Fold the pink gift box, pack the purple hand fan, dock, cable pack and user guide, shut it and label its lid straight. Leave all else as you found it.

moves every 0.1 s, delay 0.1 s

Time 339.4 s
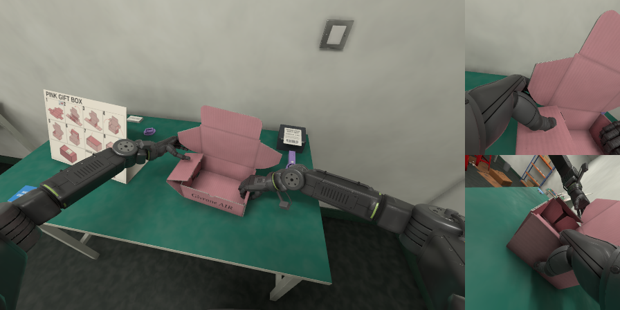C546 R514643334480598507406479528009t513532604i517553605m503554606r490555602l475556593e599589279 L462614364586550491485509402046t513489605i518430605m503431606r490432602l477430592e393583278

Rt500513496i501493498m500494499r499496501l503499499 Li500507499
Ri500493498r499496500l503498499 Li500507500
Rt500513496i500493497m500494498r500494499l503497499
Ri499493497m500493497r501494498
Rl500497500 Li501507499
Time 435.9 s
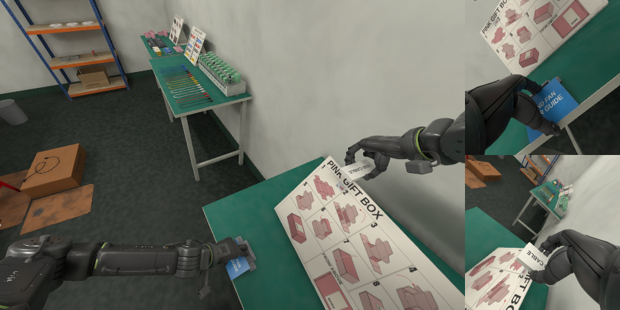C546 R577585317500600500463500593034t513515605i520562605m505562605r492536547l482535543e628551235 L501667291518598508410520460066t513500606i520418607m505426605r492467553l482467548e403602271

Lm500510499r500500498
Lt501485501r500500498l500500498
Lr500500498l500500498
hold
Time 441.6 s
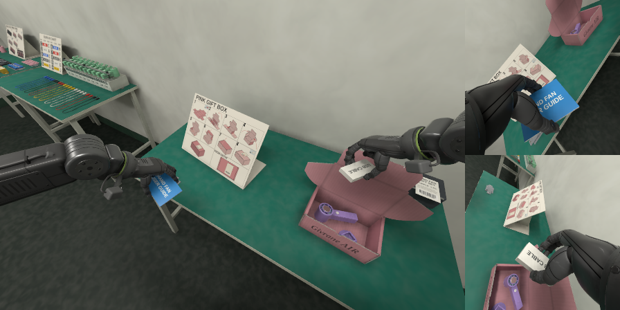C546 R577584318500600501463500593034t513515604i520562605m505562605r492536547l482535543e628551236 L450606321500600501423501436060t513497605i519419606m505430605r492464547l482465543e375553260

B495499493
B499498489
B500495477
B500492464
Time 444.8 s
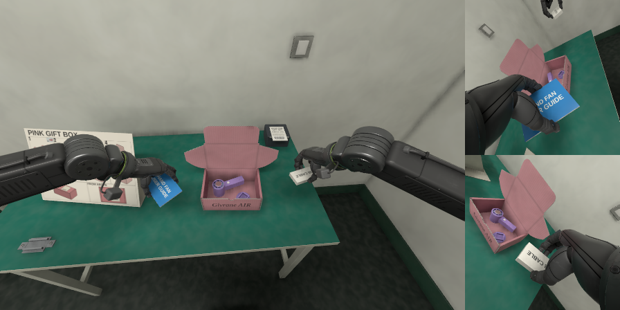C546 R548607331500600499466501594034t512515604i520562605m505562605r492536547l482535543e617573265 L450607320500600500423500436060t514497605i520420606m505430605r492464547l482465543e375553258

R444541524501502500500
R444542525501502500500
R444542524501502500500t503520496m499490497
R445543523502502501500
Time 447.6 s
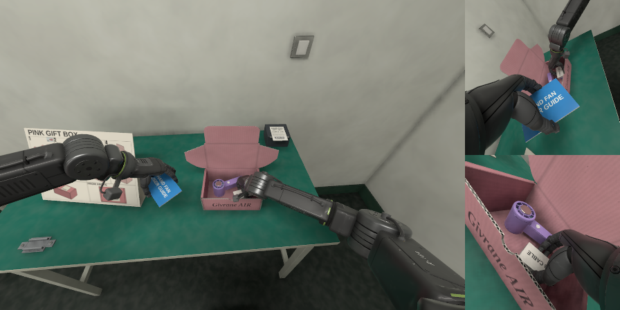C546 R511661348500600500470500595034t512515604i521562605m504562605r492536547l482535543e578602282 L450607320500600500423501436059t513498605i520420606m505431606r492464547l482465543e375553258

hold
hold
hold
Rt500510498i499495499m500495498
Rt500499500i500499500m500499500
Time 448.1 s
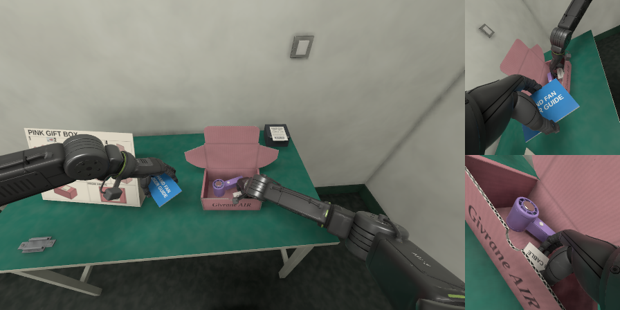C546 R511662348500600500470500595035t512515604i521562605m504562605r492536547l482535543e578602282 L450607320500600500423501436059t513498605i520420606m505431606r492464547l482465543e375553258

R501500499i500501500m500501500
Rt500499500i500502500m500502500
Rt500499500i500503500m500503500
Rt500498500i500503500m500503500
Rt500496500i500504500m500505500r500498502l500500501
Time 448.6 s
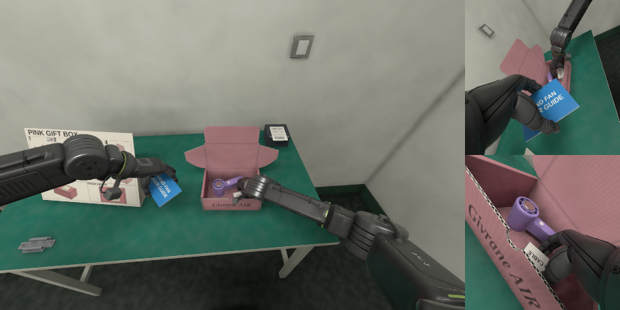C546 R511662348500600500470500595041t512512604i520565605m504565605r492536547l482535543e578602282 L450607320500600500423501436059t513498605i520420606m505431606r492464547l482465543e375553258

Rt500498500r500497503l501498503
Rm501503500r500499504l500498504
Rm501501500r500499503l500499502
R501494499r500500502l500500501
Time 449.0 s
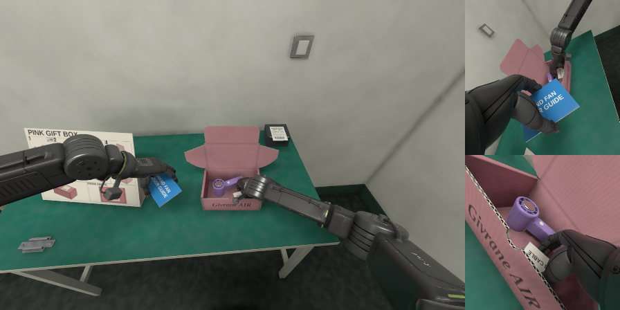C546 R511662348500600500470500595046t512510604i520568605m505569605r492534551l482533547e578602282 L450607320500600500423501436059t513498605i520420606m505431606r492464547l482465543e375553258

R501485499r500500502l500500501
R501472499r500500502e507488506
R501459499l500500501e510483509
R500449499r500500502l500500501
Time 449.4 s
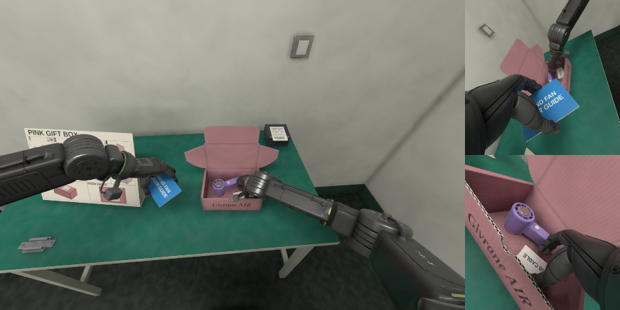C546 R511654348500600500470500595046t512510604i520568605m505569605r492534553l482533548e580599283 L450607320500600500423500436059t513498605i520420606m505431606r492464547l482465543e375553258

R501445499r500500502l501500503
R501454499
R501472499l500500501
hold
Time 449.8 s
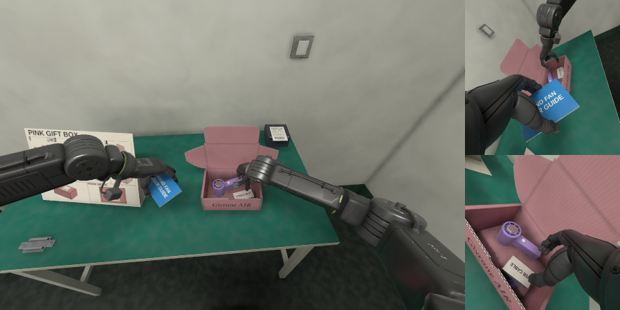C546 R511638348500600500470500595046t512510604i520568605m505569605r492534555l482533550e583594286 L450607320500600500423501436059t513498605i520420606m505431606r492464547l482465543e375553258

Lt499483499m500508498
hold
Rl501500500
R510496492500498500500 L504502487500502500500
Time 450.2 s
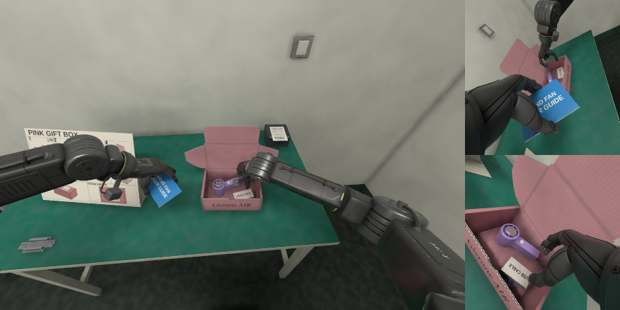C546 R511638348500600500470500595046t512510604i520568605m505569605r492534555l482533550e583594286 L450607320500600500423500436059t512498605i520421606m505431605r492464547l482465543e375553258

R527489481500494500500 L509506466500506500500
R543482470500490500500 L517511449500510500500
R551478463500488500500e557477471 L525516443500511500500
R553477462500487500500 L534522457500512500500t502482500m500506500
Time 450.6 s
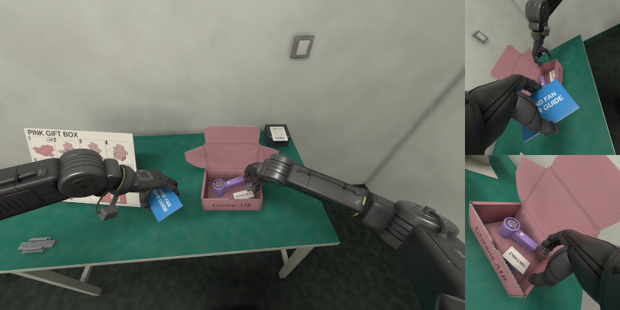C546 R523633340500600500461500592046t512510604i520568605m505569605r492534555l483533550e598590279 L455610306500600501417501444059t512498605i520421606m505431605r492464547l482465543e374555253

R552478463500487500500 L541528483499512500500
R552479464499487500500 L543530513499512500500
R552479464499487500500 L540528535500512500500e533510562
R552478463499487500500 L534524548500512500500e536505558
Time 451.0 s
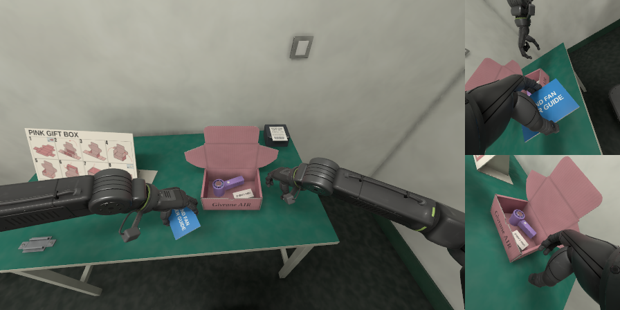C546 R541625327500600501447499585046t512510604i520568605m505569605r492534555l483533550e615578264 L468621307500600499410500456059t513497605i520421606m505431606r492464547l482465543e381559269

R552477462499487500500 L529519554501512500500
R552477462499487500500 L526517557501511500500
R551478462499487500500 L523515559501511500500
R541482470499490500500 L521515561501511499500
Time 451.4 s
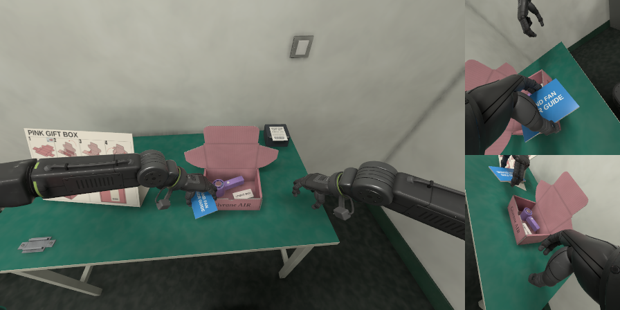C546 R559617314500600501434500575046t512510604i520568605m505569605r492534555l483533550e626562244 L478628326499600499405499470059t513497605i520421606m505431606r492464547l482465543e394561286

R525488482 L520515562501510499500
L519517562502508499500
L517520561
L513517549
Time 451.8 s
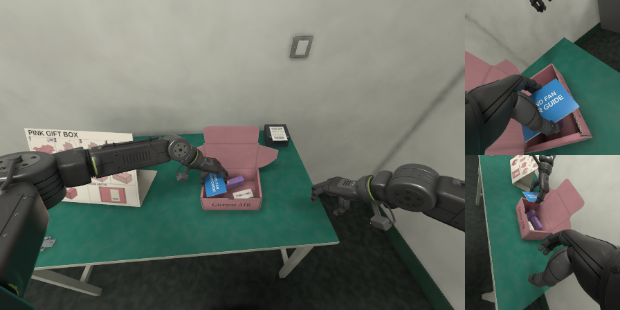C546 R565615310500600500431500572046t512510604i520568605m505569605r492534555l483533550e628556237 L485634348500600499402500481059t513497605i520421606m505431606r492464547l482465543e411569297

L507510528
L502502510
hold
hold
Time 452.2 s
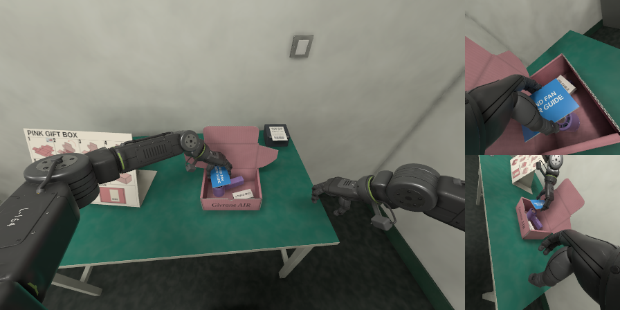C546 R565615309500600500430500572046t512510604i520568605m505569605r492534555l483533550e628556237 L487637355500600500402500480059t513497605i520421606m505431606r492464547l482465543e418572299

hold
hold
hold
R499500499
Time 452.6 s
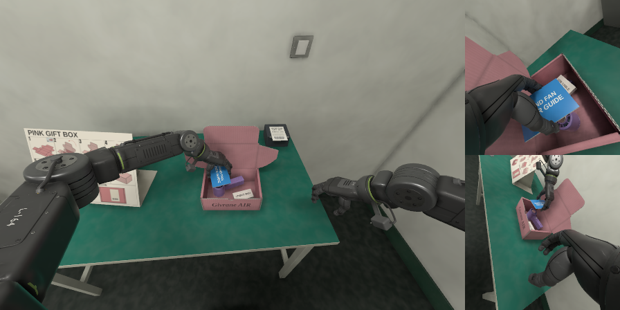C546 R565615309500600500430500572046t512510604i520568605m505569605r492534555l483533550e628556237 L487637355500600500402500480059t513497605i520421606m505431606r492464547l482465543e418572299

R498500498
hold
hold
hold
L499512500e506505501
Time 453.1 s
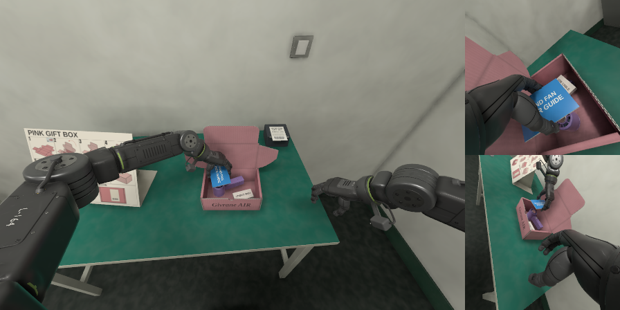C546 R565615309500600500431500572046t512510604i520568605m505569605r492534555l483533550e628556237 L487637355500600500402500480059t513497605i520421606m505431606r492464547l482465543e418572299

L498526500e510513500
L498535500e514519500
L498536500
L498530500m499508499
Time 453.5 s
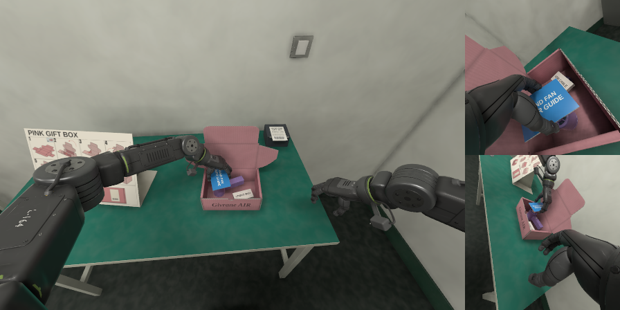C546 R565615309500600500431500572046t512510604i520568605m505569605r492534555l483533550e628556237 L487646356500600500402500480059t513497605i520421606m505431606r492464547l482465543e421577299

L499522499
L499512499
hold
hold
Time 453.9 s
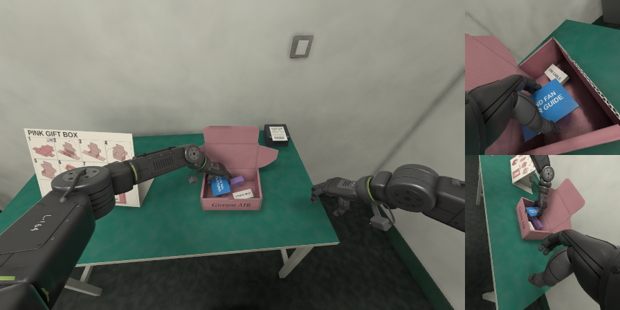C546 R565615309500600500431500572046t512510604i520568605m505569605r492534555l483533550e628556237 L487653356500600500402500480059t513498605i519421606m504431605r492464547l482465543e424581298

hold
Lt500491500i500504500m500504499
Lt501500500i500501500m500501500
Lt500501500i500499500m500499500
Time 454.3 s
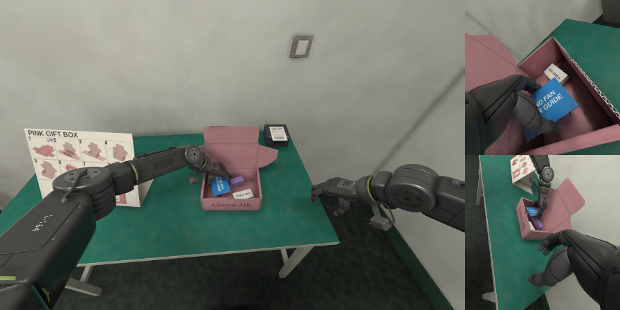C546 R565615309500600500431500572046t512510604i520568605m505569605r492534555l483533550e628556237 L487653356500600500402500480060t513498605i519421606m504431605r492464547l482465543e424581298

Lt500501500i500498500m500498500
Lt500501500m500497500
Lt500502501i500499501m500497500
Lt500508500i500496500m500489500r500502502l500501503
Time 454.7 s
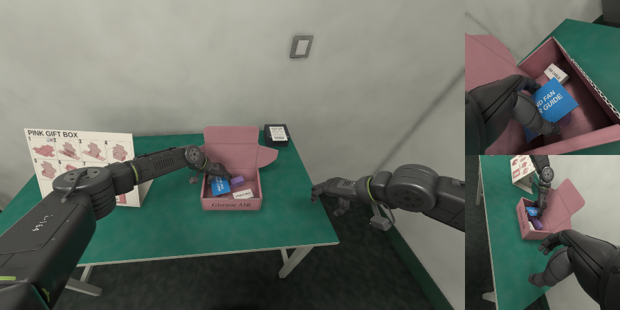C546 R565615309500600500430500572046t512510604i520568605m505569605r492534555l483533550e628556237 L487653356500600500402500480065t513501605i519418606m504428605r492464547l482465543e424581298

Li500493499m501486500r500502503
Lr500502506l500502505
Lt500501500l500500503
L499495499l500500503
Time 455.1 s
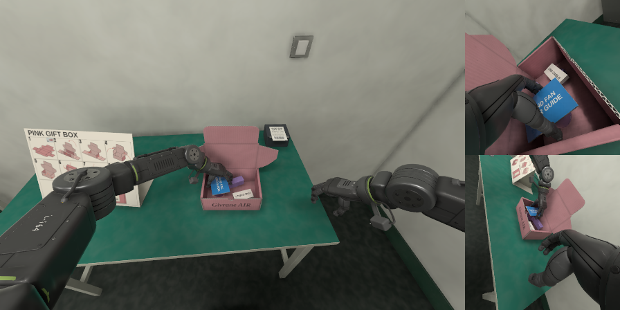C546 R565615309500600500431500572046t512510604i520568605m505569605r492534555l483533550e628556237 L487653356500600500402500480081t513507604i519413605m505415606r492466551l481467546e424581298

L499488499i501499500r500500502l501500501
L499480499i501500500r500500502l501500501
L499473499i500501500l501500501
L499469499i500501500r500500502l500500501
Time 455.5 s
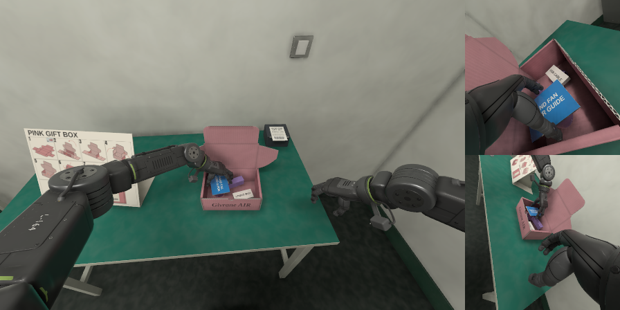C546 R565615309500600500431500572046t512510604i520568605m505569605r492534555l483533550e628556237 L487649356500600500402500480081t513508604i520413605m505414605r492466554l482467548e421578298

L499466499r500500501e492480504
L499472499
L499483499
Ll500500501
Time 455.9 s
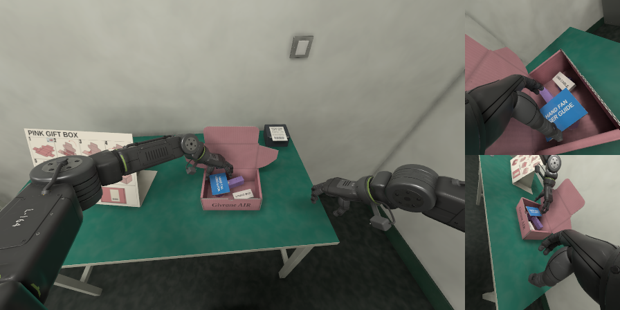C546 R565615309500600500431500572046t512510604i520568605m505569605r492534555l483533550e628556237 L487639356500600501402500480081t513508604i520414605m505414605r492466555l482467549e418572299

hold
hold
R486507507495509510500t501495500i499506500m500505500 L499486491502491491500t500503499i500497499m500496500l501501500
R474514515489519520500t501489500i499512500m500511500 L499473485504481482500
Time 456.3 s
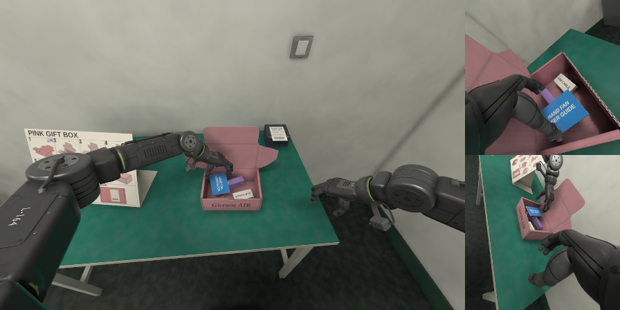C546 R564616310497600499432499574048t512509604i520569605m505569605r492534555l483533550e628557238 L487637356502600501403502478081t513508604i520414605m505413606r492466555l482467550e416572298

R464519521486526528500t501484500i500516500m500516500 L498461485506475476500
R461519521487528530500t500484499i500515499m500517500 L498458491508474475500e459482479
R464519519491527529500m500511500 L500460498510475477500e471484484
R468518517494525527500i500505499 L503463501510478478500e477505481
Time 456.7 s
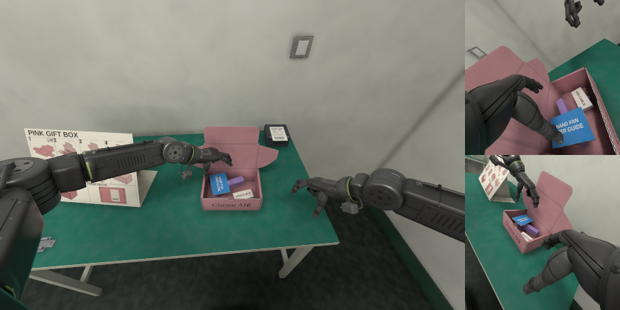C546 R550622317462592490460494592081t513491604i520588605m506588606r492534555l483533550e626567246 L487623353527595515419531451081t513511603i520411604m505410605r492466555l482468550e402566291

R469518516497524527500 L506464504511480479500e485541474
R465519516500525530500 L505464509514478480500
R459520516502527532500 L501463516518475480500
R457522516505528534500 L499463521520472481500
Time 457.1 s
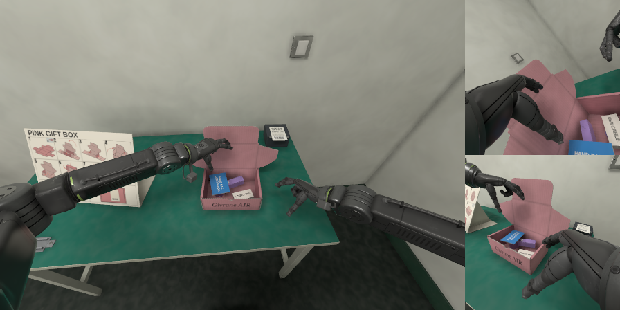C546 R537628324431573504492487599081t513490603i520589604m506589605r492534555l483533550e620582248 L490610357542582538443557440081t513511603i520411604m505410605r492466555l482468550e399585281

R460526517507527530500 L497465526519474483500
R462533519506523523500 L498467532515479488500
R467532517504516514500 L499474531511486493500
R477521511 L500484521506492496500
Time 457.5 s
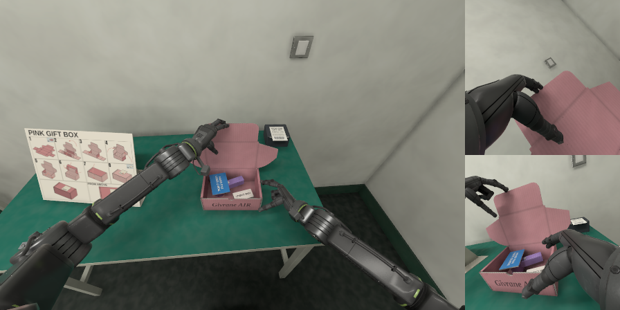C546 R522638332417548528523483596081t513490603i520589604m506589605r492534555l483533550e598614238 L490598368542566562469575441081t513511603i520411604m505410605r492466555l482468550e411603277

R489509504
hold
R500499498501501500500
hold
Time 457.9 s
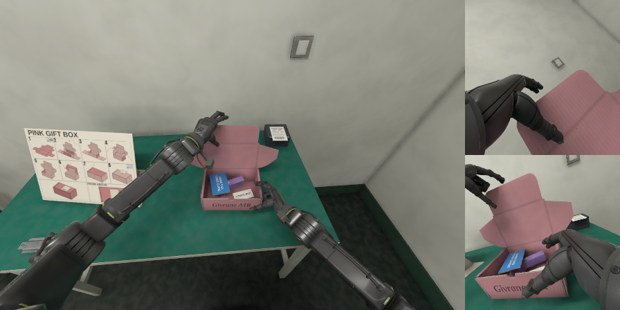C546 R520640333417547531526483595081t513490603i520589604m506589605r492534555l483533550e592618236 L490596370541564565473577442081t513511603i520411604m505410605r492466555l482468550e414604277

hold
hold
Le503502500
L500499499e512512495
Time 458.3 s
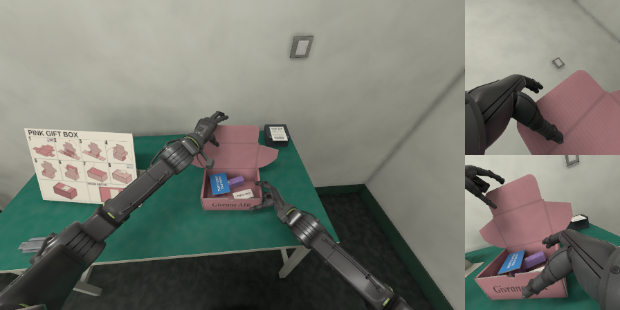C546 R520640333417546532527483595081t513490603i520589604m506589605r492534555l483533550e592618236 L490596370541564565473577442081t513511603i520411604m505410605r492466555l482468550e414604277

Le523521490
Le533527487
Le539527485
L500500499e543526485
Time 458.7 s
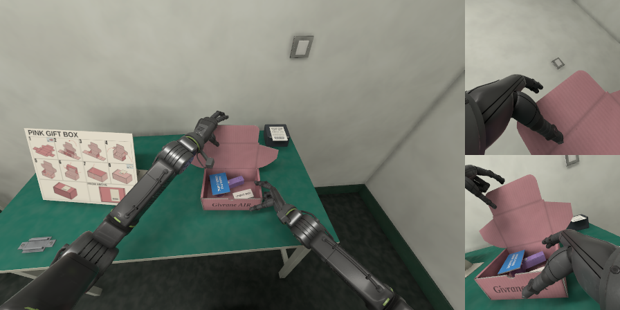C546 R520640333417546532527483595081t513490603i520589604m506589605r492534555l483533550e592618236 L490596371541564565473577442081t513511603i520411604m505410605r492466555l482468550e423612273

Le548523485
Le553520485
Le548514488
hold
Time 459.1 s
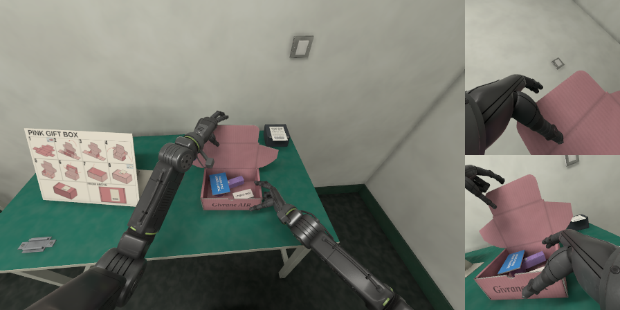C546 R520640333417546532527483595081t513490603i520589604m506589605r492534555l483533550e592618236 L490596371541564565473577442081t513511603i520411604m505410605r492466555l482468550e440620268

hold
hold
hold
hold
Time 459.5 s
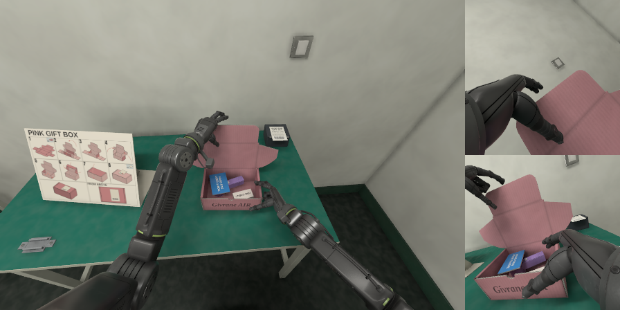C546 R520640333417546532527483595081t513490603i520589604m506589605r492534555l483533550e592618236 L490596371541564565473577442081t513511603i520411604m505410605r492466555l482468550e443620267

hold
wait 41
R500511499
R500522498 L500501499
R500527498 L500510500
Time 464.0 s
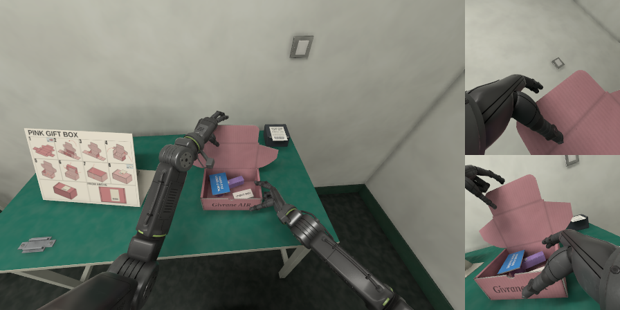C546 R520642333417546532527483595081t513490603i520589604m506589605r492534555l483533550e591618235 L490596371541564565473577442081t513511603i520411604m505410605r492466555l482468550e443620267

R500523498 L500519499e488501496
R500515499 L500522493e482502492
L499519484e479504487
L499518476e479506481
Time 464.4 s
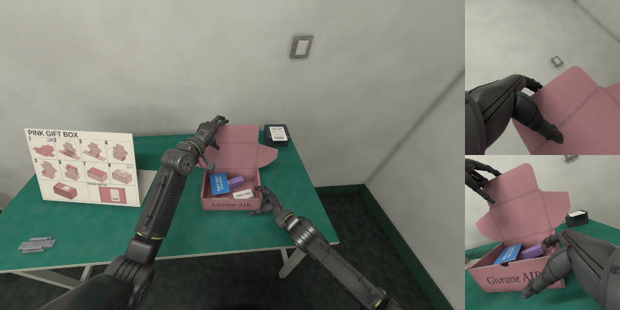C546 R520649333417546532526482595081t513490603i520589604m509591605r492534555l483533550e589620235 L491602370541564566473577442081t513511603i520410604m505410605r492466555l482468550e438621264

L500520471e483509476
Rm496497501 L500528469i499509504e488511469
Rm495497501 L499534468i499515507
Rm495496501 L496537466i498520509m500503500
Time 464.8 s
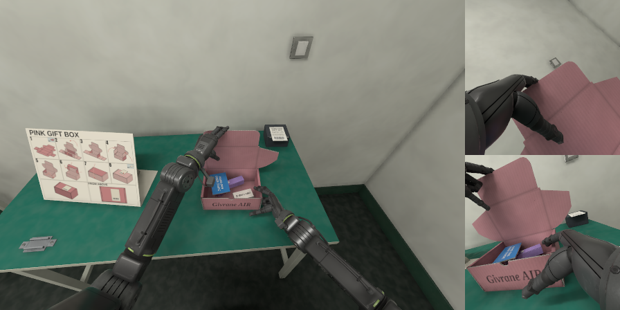C546 R520649334417546532526481595081t513490603i520589604m509592605r492534555l483533550e589620237 L490607360542562567474579444081t513511603i522394595m505407605r492466555l482468550e434625255

Rm494495501 L492538468i497527512m500504501
L493531477i497521507
Rm493495501 L494530486i497518505
L496531496i497519505
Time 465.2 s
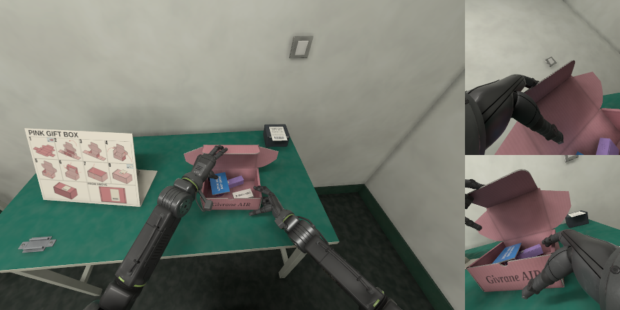C546 R520649334417546532526481595081t513490603i520589604m509590605r492534555l483533550e588620236 L489618349541563566473578443081t513511603i521406602m506406604r492467554l482468550e430627243

Rm492496501 L496532503i497521506m499508502
Rm492496501 L497529508i497524507m499512503r500498503
Rm492495501 L497524510i497524507m499516504
Rm491495501 L498514508i498513503m499512502
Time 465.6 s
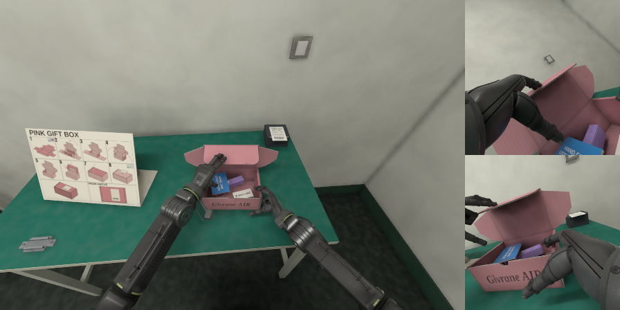C546 R520649334417546532526481595081t513490603i520589604m508590605r492534555l483533550e589620236 L488628350541562566474578443081t513511603i519419607m506407605r492466555l482468550e428627244

L499505503i499503500r499500500
Rm491495501 L500488496i501493498m499508501r500500499
L501471491499500501500i502486497
L501458494i502484496
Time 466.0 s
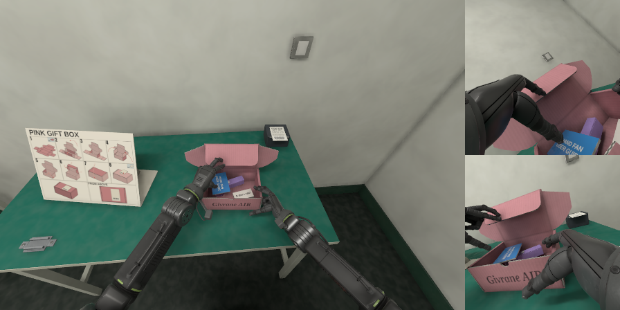C546 R520649334417546533526480594081t513490603i520589604m506590605r492534555l483533550e589620236 L488627350541563566473577443078t513511603i518426608m505415606r492466556l482468550e429627243

Rm491495501 L497455499i501486496m499501500
L480464500i501493498m499498500
L461478496499500499500i500496499m500497500
L446489494496500497500m500495499
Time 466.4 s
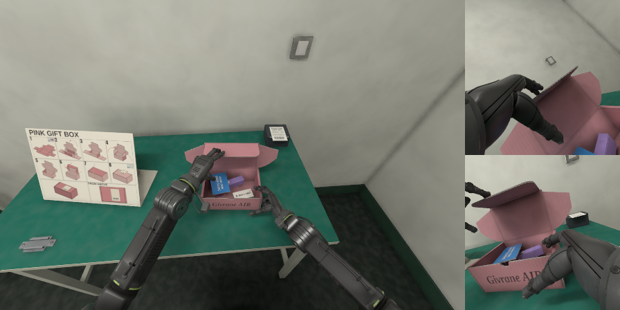C546 R520648334417546533526480594081t513490603i520589604m506590605r492534555l483533550e589620236 L484614349540564565472577442081t513511603i520411604m504416606r492466555l482468550e424625244

Rm491495501 L442496495491501495500m501496499
L444505501482502490500m501497499
Rm491495502 L447512507475502486500e446465508
R501505499497500501500 L453517511469502482500m500499500e457466514
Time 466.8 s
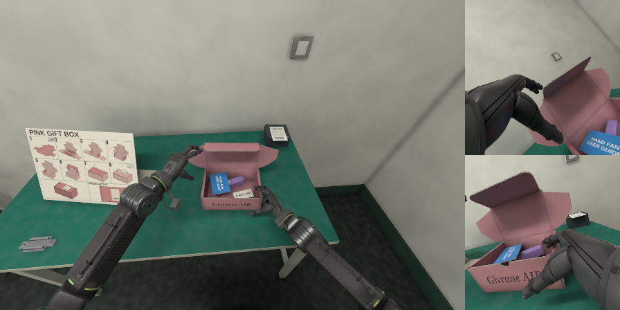C546 R520648334417546533526480594081t513490603i520589604m505590605r492534555l483533550e589620236 L465613347547569555477570432081t513511603i520411605m505411605r492466555l482468550e404615244

L458519513467502481500e471472517
Rm491493501 L463522515466502481500e483479521
L466525517467502481500
L472531521471502484500
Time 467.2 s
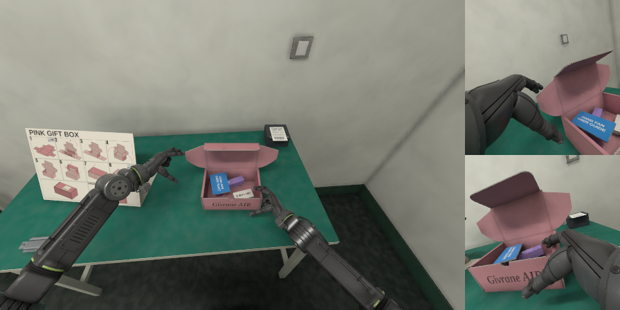C546 R520648334417546532526480594081t513490603i520589604m505591606r492534555l483533550e589620236 L450621351564573524488541410081t513511603i520412605m505410605r492466555l482468550e396607251

Rm492493501 L481534526477502487500
L498529535486501492500
L515519540
L530510528
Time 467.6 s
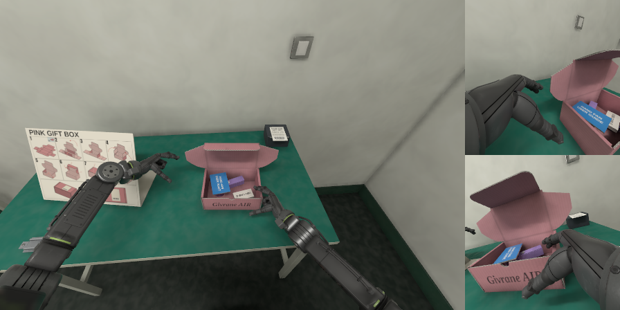C546 R520648334417546533526480594081t513490603i520589604m505590605r492534555l483533550e590620236 L445632361576565504490518402081t513511603i520412605m505410605r492466555l482468550e405607265

Rm492493500 L536504508
L528502482
L517502464
Rm492494501 L510504455
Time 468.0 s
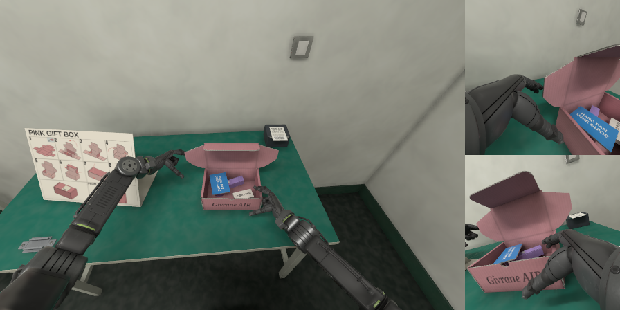C546 R520648333417546533526479594081t513490603i520589604m505589605r492534555l483533550e589620235 L455634362575566504491517402081t513511603i520412605m505410605r492466555l482468550e406609263

L512507455
L518508461
L524507469i501500500
L530502478
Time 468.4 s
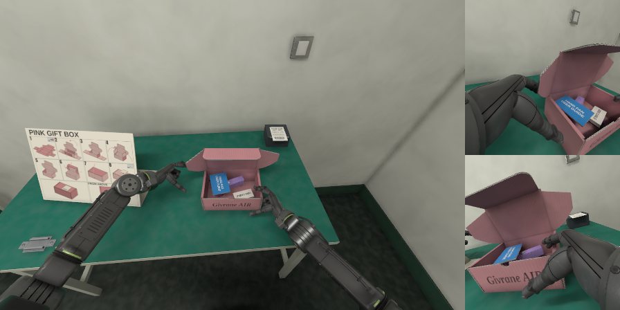C546 R520648334417546532526480594081t513490603i520589604m505590605r492534555l483533550e590620236 L460636347575566505491518402081t513511603i519409604m505410605r492466555l482468550e402612251

L534497486i501502501
Rm492494502 L536493496
L535491503i501503501
L532491509
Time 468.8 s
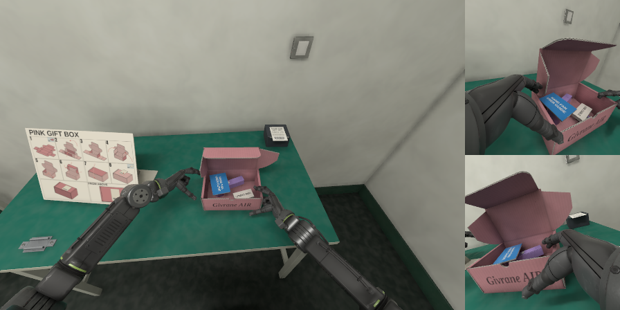C546 R520648334417546533526480594081t513490603i520589604m505590605r492534555l483533550e589620236 L471635343575566505491517402081t513511603i519410604m505410605r492466555l482468550e406615251

L527492511
Rm493493501 L518495509
L506498504i502500500
L486501496
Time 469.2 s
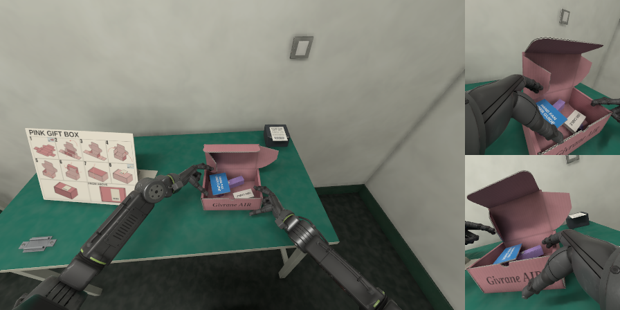C546 R520648334417546533526480594081t513490603i520589604m505590605r492534555l483533550e589620236 L479633346575566504491517402081t513511603i520413605m505410605r492466555l482468550e410616255

Rm493493501 L468503491i501499500
L454504497
L453503506i500498499
L466502510
